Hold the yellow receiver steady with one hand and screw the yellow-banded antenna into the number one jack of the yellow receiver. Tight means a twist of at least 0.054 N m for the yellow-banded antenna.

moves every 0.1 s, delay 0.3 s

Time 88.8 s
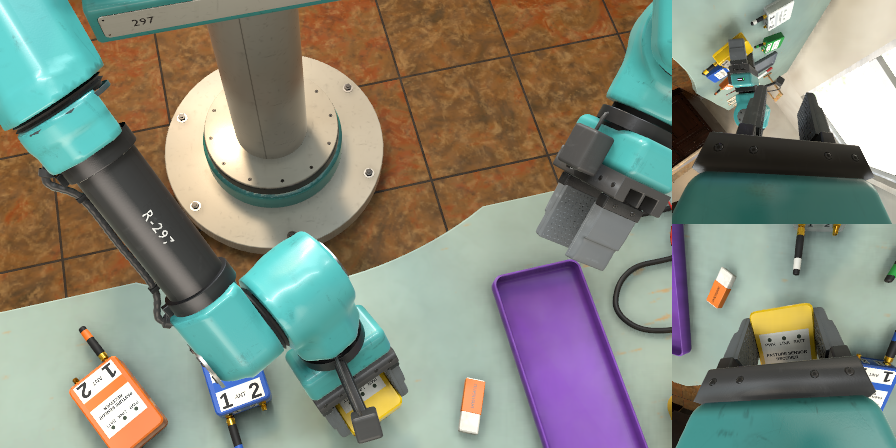C569 R506712276533586460418506444064 L549660302457554428526431433040

R500514500
R500512500500500501500
R500507500
R500503500
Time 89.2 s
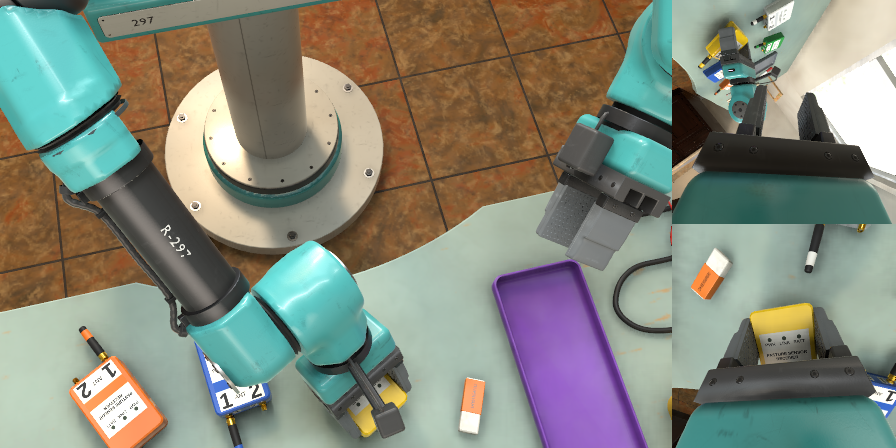C569 R507718276533586462424500436064 L549660302457554428526431433040

R499501500
hold
hold
R500500500500500500515
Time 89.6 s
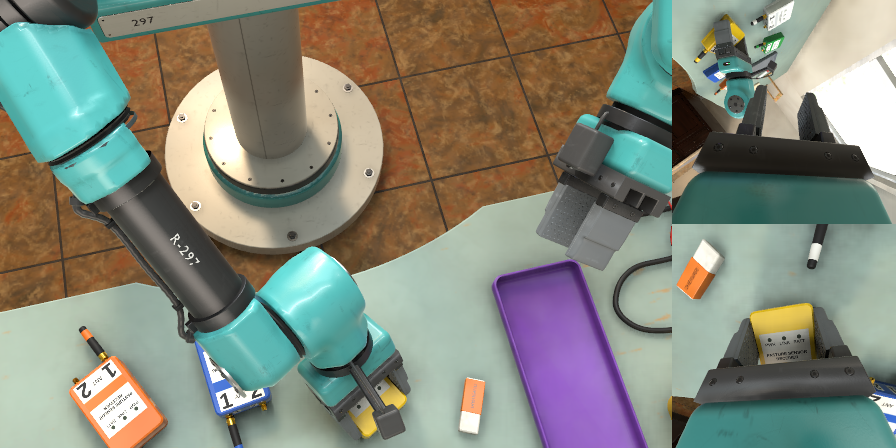C569 R507722277532587462424500436064 L549660302457554428526431433040

hold
hold
hold
hold
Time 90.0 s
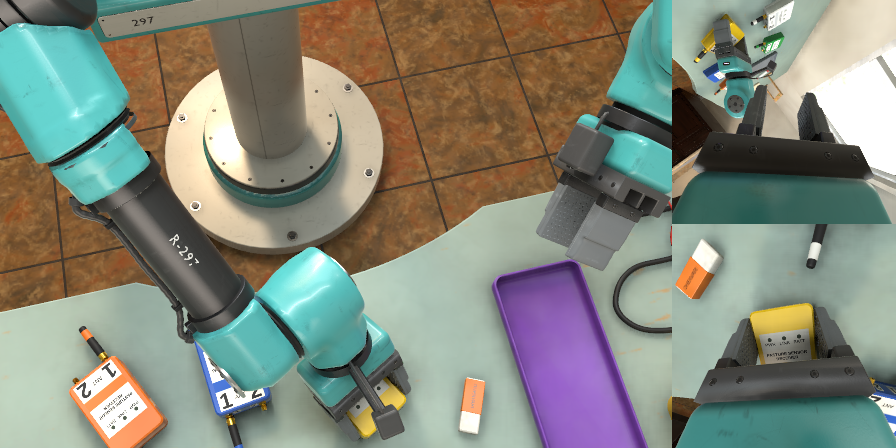C569 R507722277532587461424500436072 L549660302457554428526431433040

R499498501
R498495502
R497491504
R495487506
R493481508
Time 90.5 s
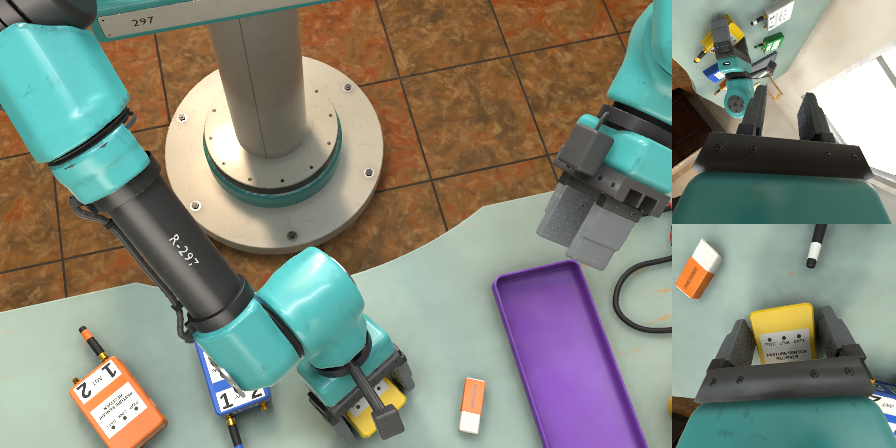C569 R507722277532587462424500436079 L549660302457554428526431433040

R492476510
R491471512
R490468512
R491469511
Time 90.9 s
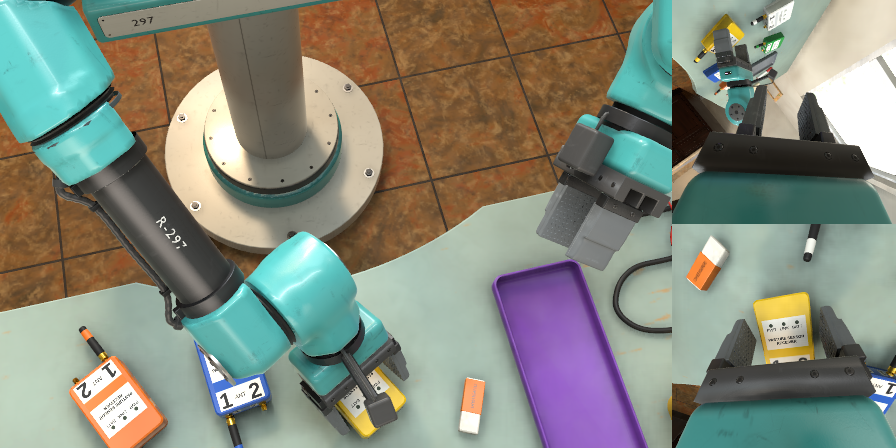C569 R505716279532586461423500436079 L549660302457554428526431433040

R492472510
R493479507
R495486504
R498494502
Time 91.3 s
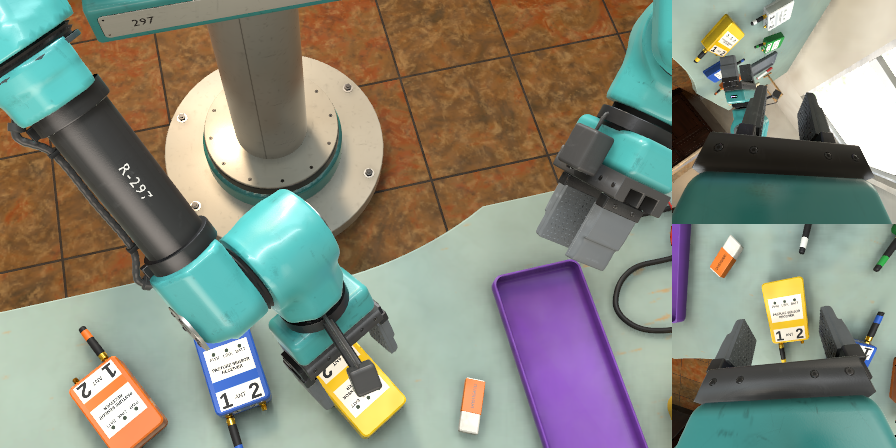C569 R501704284532586461423500436079 L549660302457554428526431433040

hold
R500500500
hold
hold
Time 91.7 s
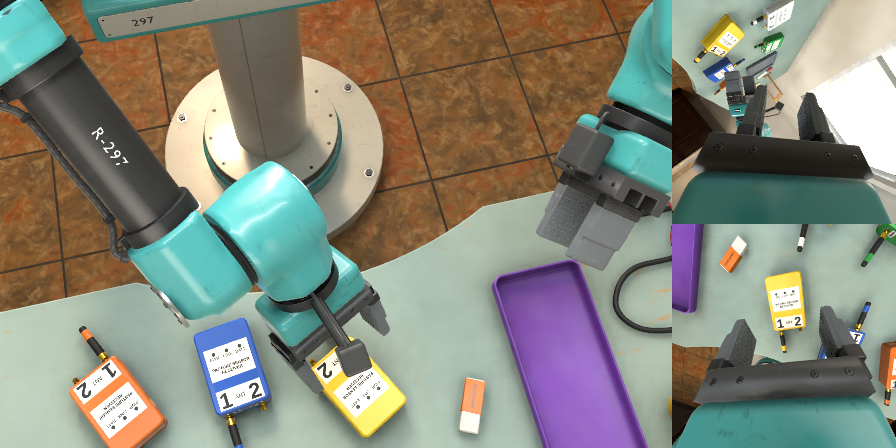C569 R499696287532586461423500436079 L549660302457554428526431433040

hold
hold
hold
hold
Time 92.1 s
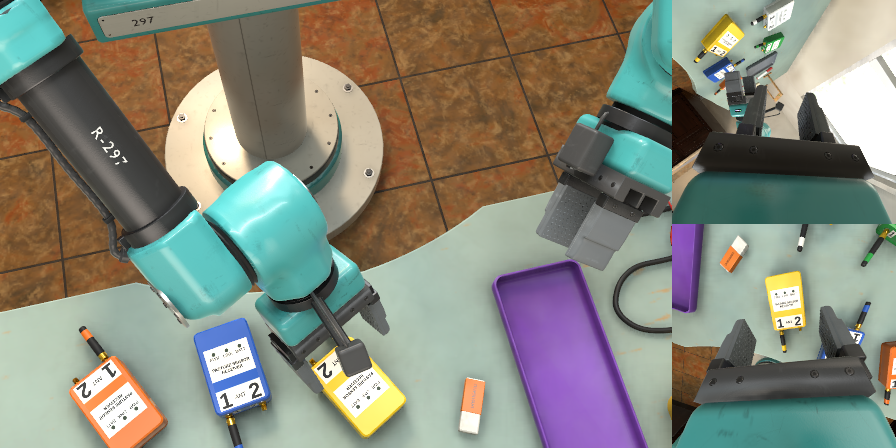C569 R499696287532587462424500436079 L549660302457554428526431433040

hold
hold
hold
hold
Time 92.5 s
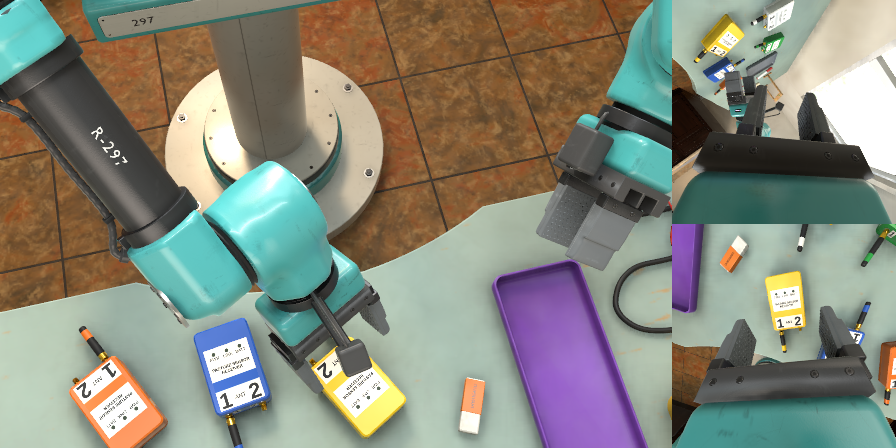C569 R499696287532587462424500436079 L549660302457554428526431433040

done
